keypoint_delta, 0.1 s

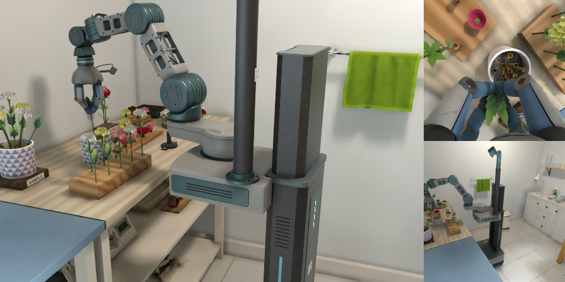R -439 398 1587, 5 100 -7, -35 -5 -93, 0, tips 0 -6 155, 9 0 153, 0 10 156, -8 0 153. Base. Camera 1385, 0 31 95, 100 -1 0

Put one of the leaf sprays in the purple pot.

R498505499t500520486i477502484m501465470r523502483 B500500500
